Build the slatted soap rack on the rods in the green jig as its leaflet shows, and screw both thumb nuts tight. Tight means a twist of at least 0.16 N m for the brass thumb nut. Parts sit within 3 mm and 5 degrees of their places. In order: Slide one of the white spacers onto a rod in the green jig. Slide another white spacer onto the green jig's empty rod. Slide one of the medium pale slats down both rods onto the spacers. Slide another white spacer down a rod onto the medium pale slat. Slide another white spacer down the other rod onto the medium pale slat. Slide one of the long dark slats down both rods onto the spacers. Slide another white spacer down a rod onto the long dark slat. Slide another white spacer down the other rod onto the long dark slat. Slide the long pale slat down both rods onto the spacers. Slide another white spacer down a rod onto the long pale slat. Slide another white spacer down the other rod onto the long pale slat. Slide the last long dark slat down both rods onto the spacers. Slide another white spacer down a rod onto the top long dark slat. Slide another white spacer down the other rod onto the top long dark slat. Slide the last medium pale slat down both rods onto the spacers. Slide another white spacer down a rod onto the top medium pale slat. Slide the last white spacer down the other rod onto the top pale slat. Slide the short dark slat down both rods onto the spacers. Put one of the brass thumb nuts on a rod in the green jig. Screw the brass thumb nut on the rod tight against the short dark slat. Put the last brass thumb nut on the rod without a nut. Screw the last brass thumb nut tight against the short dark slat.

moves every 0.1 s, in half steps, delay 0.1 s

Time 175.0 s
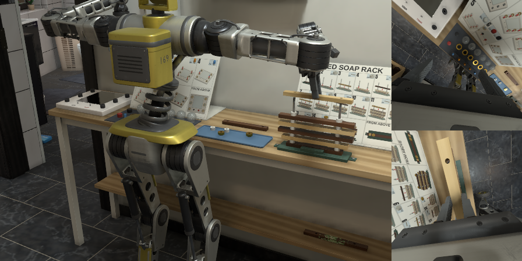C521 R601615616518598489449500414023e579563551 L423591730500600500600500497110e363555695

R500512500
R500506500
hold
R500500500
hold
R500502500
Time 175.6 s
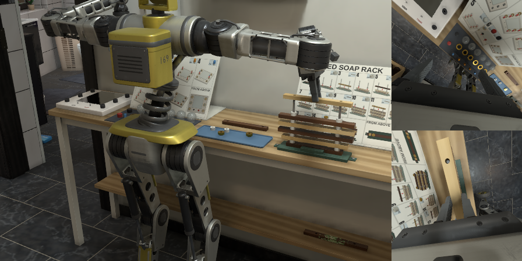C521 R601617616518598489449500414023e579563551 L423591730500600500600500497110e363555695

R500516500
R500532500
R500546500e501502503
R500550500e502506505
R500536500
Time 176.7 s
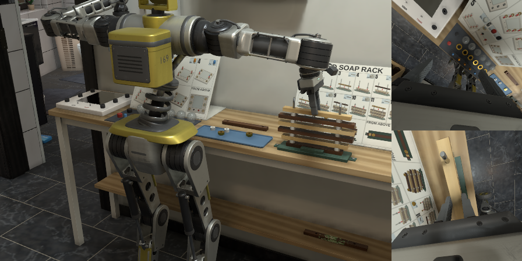C521 R601629616518598489449500414023e579564552 L423591730500600500600500497110e363555695

R500502500500500500509
hold
hold
R500492500
R500480500
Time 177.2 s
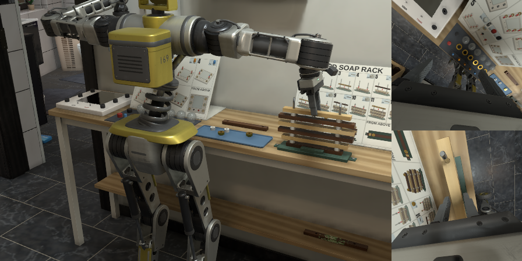C521 R601629616518598489449500414032e579564552 L423591730500600500600500497110e363555695

R494474513498496499500
R486470535497490497500
R477476562498484495496
R469488583497478492500
R461500592497474492500
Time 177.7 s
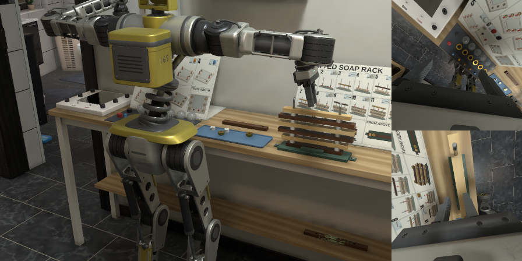C521 R598623624521597489455500411028e584561558 L423591730500600500600500497110e363555695

R453508589497472492500
R440516576498472490500
R423526560498472490500e519478605
R412534548500472491500e510486605
R412536544500472491500e503494611
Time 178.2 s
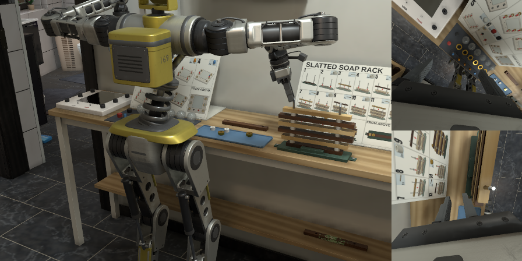C521 R581627647533594494482500402028e593552593 L423590730500600500600500497110e363555695

R412534544500472491500
R410534545500472491500
R408538544500472491500
R410536545501472492500
R410536545502472490500e442532619
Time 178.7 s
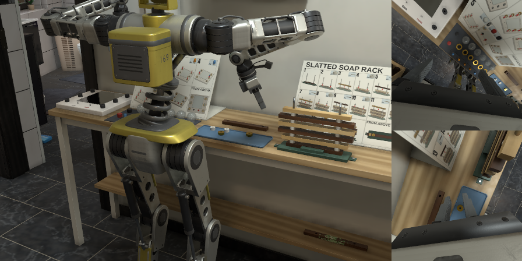C521 R558636658542591502506500400028e590555620 L423591730500600500600500497110e363555695

R410536545502472490500
R409536547502472490500
R407534546503472493500
R410534545503472493500
R410534545504472491500
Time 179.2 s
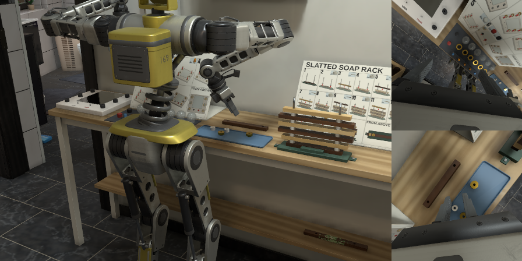C521 R533646671548587516532500405028e570566649 L423591730500600500600500497110e363555695

R421530539503476493500
R444522527502482495500
R471512515503490497500
R489504506
hold
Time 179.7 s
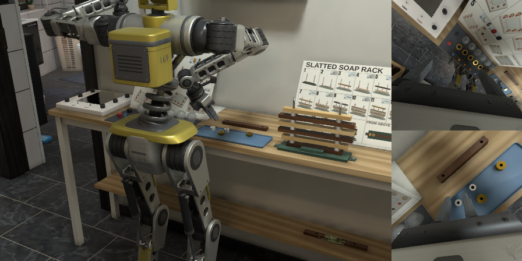C521 R515653680549583527549500413028e552574661 L423591730500600500600500497110e363555695

hold
hold
hold
R502512501
R502526501
R501538498
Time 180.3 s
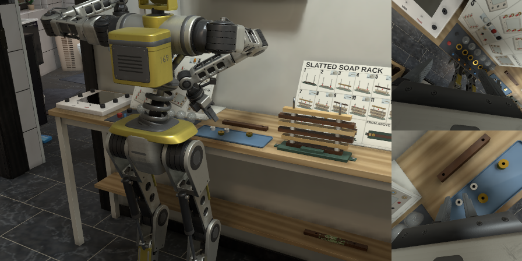C521 R515655680549583528549500413028e552575660 L423591730500600500600500497110e363555695

R499540497499498502500e489518500
R500530500
R500518500500500500500
R500508500
hold
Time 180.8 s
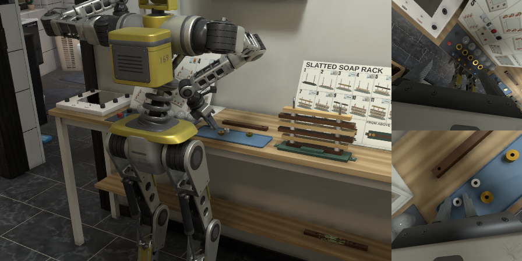C521 R515663680548583528550500413028e550579660 L423591730500600500600500497110e363555695

R500500500
R500500500500500500488
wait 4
R500500500500500500497
hold
hold
R500490500
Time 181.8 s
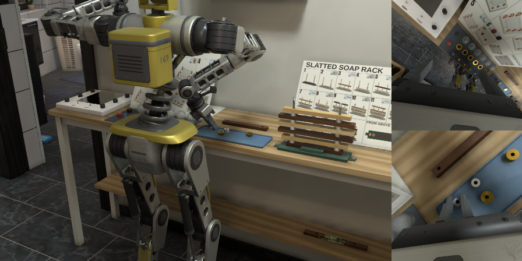C521 R515663680548583528550500413018e550579660 L423591730500600500600500497110e363555695

R503478497500504500500
R512468488500516500500
R523462478500532500500
R536464464500552500500
R546470453498570499500
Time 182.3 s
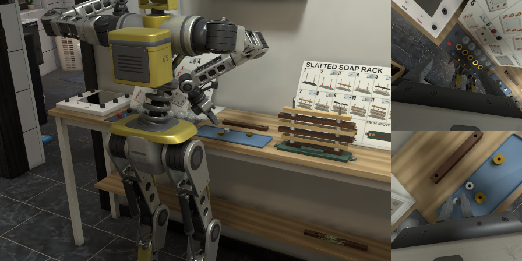C521 R518656677551583522539500408018e553577659 L423591730500600500600500497110e363555695

R546474446498576499500e538498478
R546474446500576500500e539478481
R546472446501576498500e542464480
R544474445498578499500e549468469
R542474446498578499500e557480456
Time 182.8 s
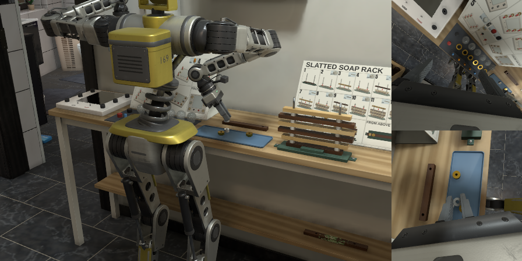C521 R530648663553583484470500405018e564573653 L423591730500600500600500497110e363555695

R541474448500578500500e561488442
R540474450500576500500
R539474452498576499500
R537474451498576499500
R537474451498576499500
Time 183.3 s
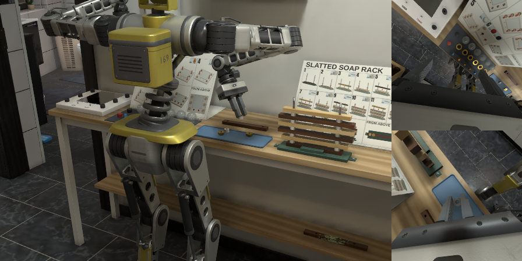C521 R541641649528583452413500450018e581569636 L423591730500600500600500497110e363555695

R537474453500578500500
R537474457500578500500
R536474459498576499500e530478390
R536474459498576499500e519474390
R536474459500576500500e509482379
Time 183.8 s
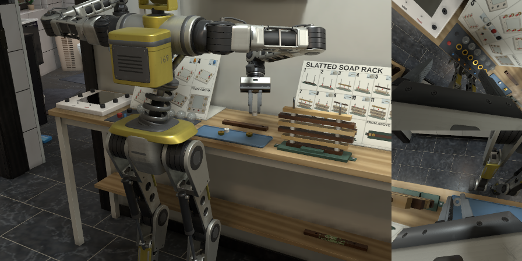C521 R552634636487583445402500522018e593565607 L423591730500600500600500497110e363555695

R537474462500576500500e497490380
R539476463498576499500
R542474466498576499500
R542474466500576500500
R542474466500576500500
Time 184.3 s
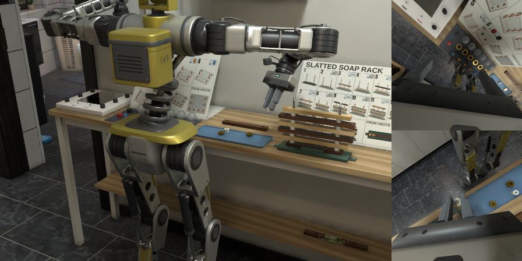C521 R562626626454583468443500582018e591561574 L423591730500600500600500497110e363555695

R543474467500576500500
R546474470500576500500
R547474469500576500500
R548474467498576499500e440498425
R550474468498576499500e438502433
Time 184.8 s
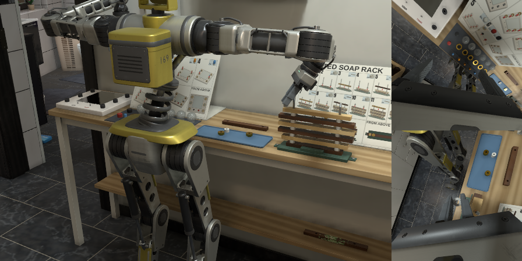C521 R576618616445583512521500598018e573558544 L423591730500600500600500497110e363556695

R553476469500576500500e438504443
R557480471500576500500e443500452
R560486474500574500500e449498462
R565492481500574500500e460498473
R573496485500574500500e468500479
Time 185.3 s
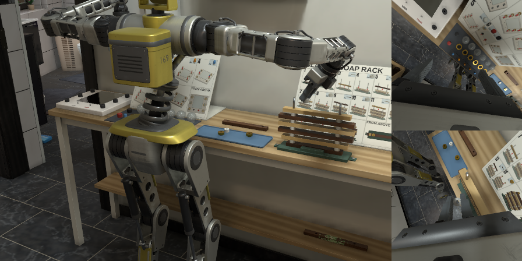C521 R591613608467583545581501559018e558558532 L423591730500600500600500497110e363555695

R575500485500574500500
R575500485498574499500
R571500484498572499500
R566500484501566498500
R549500489501548498500e495494498
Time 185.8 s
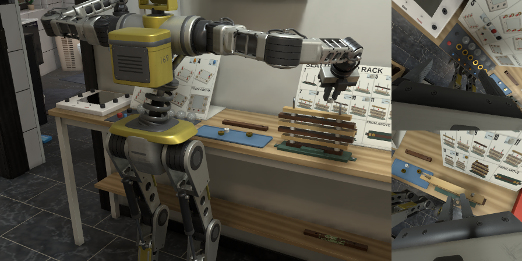C521 R611613603503583555600501493018e553555529 L423591730500600500600500497110e363555695

R529500493500530500500
R513500495500514500500
R503500497
hold
hold
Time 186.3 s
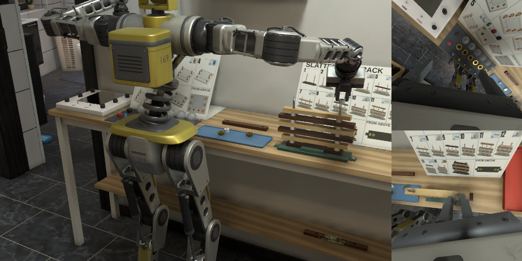C521 R617613602514583554597500474018e553554529 L423591730500600500600500497110e363555695

hold
R501502512
R505504524500502500500
R506504527
R505504524499500497500
R503502517
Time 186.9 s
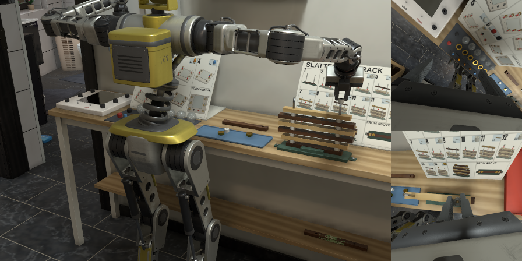C521 R618613606515583554596500473018e556554531 L423591730500600500600500497110e363555695

R502502510
R503506503
R502510501
R500512500
R500512500
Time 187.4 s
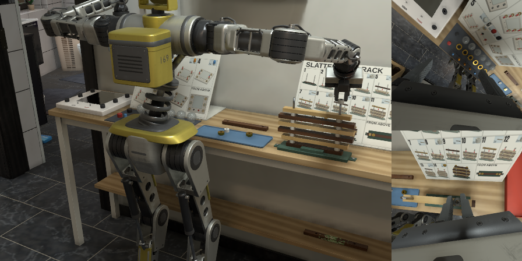C521 R619615608515583554596499474018e558554532 L423591730500600500600500497110e363555695

hold
R500502500
hold
hold
R500512500
R498524499
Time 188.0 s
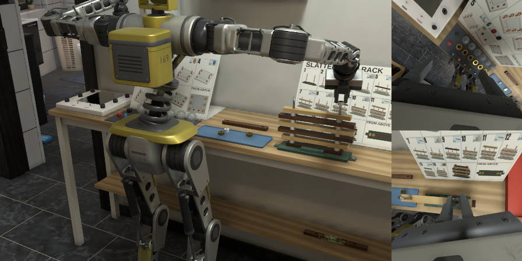C521 R619617608515583554596499474018e558554532 L423591730500600500600500497110e363555695

R500534500
R501538498
R501528498
R500512500
R500504500
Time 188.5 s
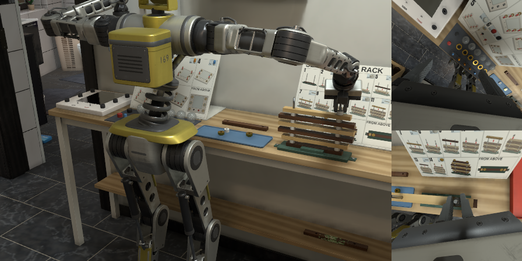C521 R619625608515583554596499474018e560555533 L423591730500600500600500497110e363555695

hold
hold
R500500500500500500509
hold
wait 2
R498498495
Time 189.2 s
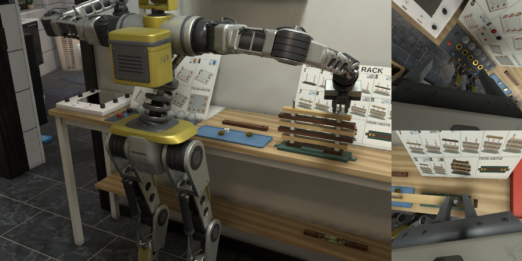C521 R619625608515583554596499474027e560555533 L423591730500600500600500497110e363555695

R496492485
R487484475500494500500e474506484
R472476465500482500500e465510480
R456472467500462500500e465514480
R440472477499442502500
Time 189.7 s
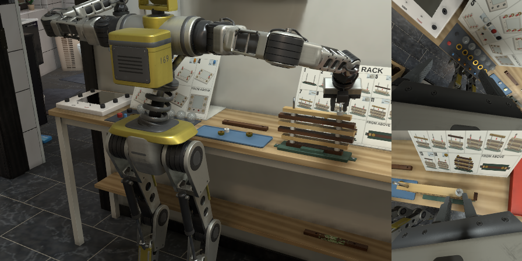C521 R614621602510583555599499483027e554556530 L423591730500600500600500497110e363556695

R431474487499430502500
R428474489500424500500
R427472487500420500500
R426472484499420502500e514502508
R427476487499420502500e519502511
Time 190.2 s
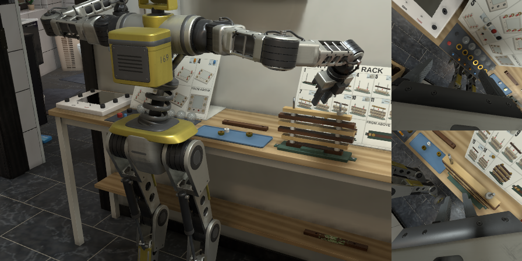C521 R595613598474583548587499549027e552557529 L423591730500600500600500497110e363555695

R431482493499420502500e525500513
R438494505499422502500e538500522
R447508520499422502500e553500533
R454520530499422502500e565500545
R458526536499422502500e572502554
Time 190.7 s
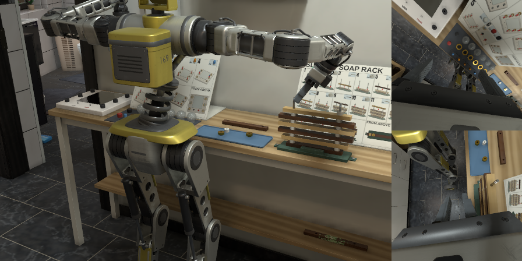C521 R578611599447583517530500595027e560557533 L423591730500600500600500497110e363555695

R460528539500422500500e572504563
R462528540500424500500
R465528539500424500500
R465528539500424500500
R467528540500424500500
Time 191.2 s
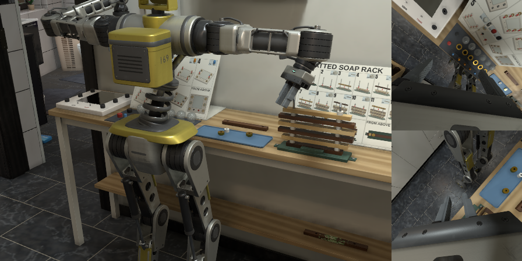C521 R567620611452583472451500587027e583558557 L423591730500600500600500497110e363555695

R469528541500424500500
R470528541500424500500
R471528544500424500500
R473528545500424500500e522516617
R472528547500424500500e512512619
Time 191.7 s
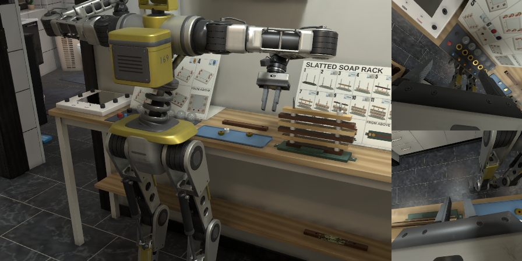C521 R559628623483583446405500531027e593563587 L423591730500600500600500497110e363555695

R472526549500424500500e499520618
R473528549500424500500e488522613
R473528551502424501500e478512613
R472528553502424501500e470502611
R471528555500424500500e462486613
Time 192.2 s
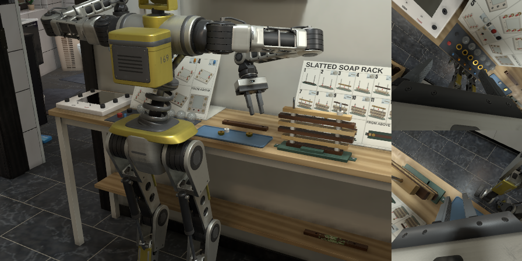C521 R551636637523583449409500459027e589567620 L423591730500600500600500497110e363555695

R471528555500424500500e457490601
R470528557500424500500e450506587
R467528558499424502500e449512574
R467528560501424503500e449506565
R467528560502424501500e453502556
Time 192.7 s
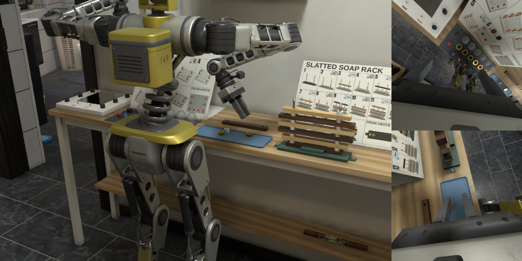C521 R543643651550582473454499411027e578567640 L423591730500600500600500497110e363555695

R466528561502424501500
R462528560500424500500e459512537
R463528558500426500500e465510528
R461526557499428502500
R468522547499440502500
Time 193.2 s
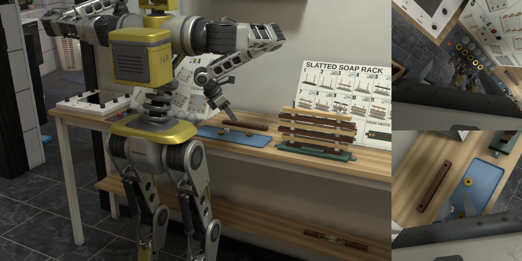C521 R532651669554583516530499405027e565569654 L423591730500600500600500497110e363555695

R477514531502458501500
R488508517502478501500
R495502506
R499500502500498500500
hold
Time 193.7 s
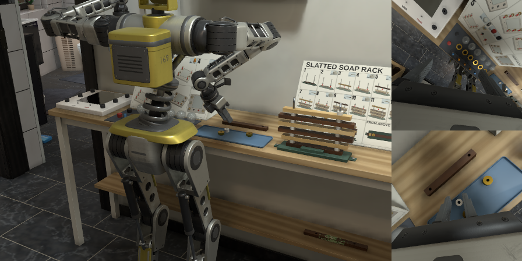C521 R529653674549583527549499413027e562568656 L423591730500600500600500497110e363555695

hold
hold
R501512498
R501526498
R498536499501502503500
R498538499e499534493
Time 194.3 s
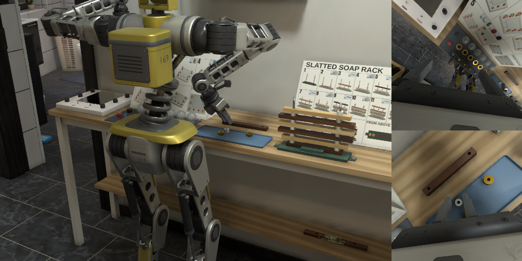C521 R529656674549583527550499413027e562570656 L423591730500600500600500497110e363555695

R500528500e503534488
R501516498e506526487
R501508498e503514493
hold
hold
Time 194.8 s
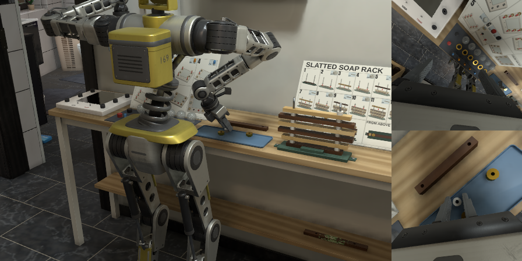C521 R529663673548583527549500413027e563577653 L423591730500600500600500497110e363555695

R499500502500500500489
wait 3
R500500500500500500496
hold
hold
R501490498
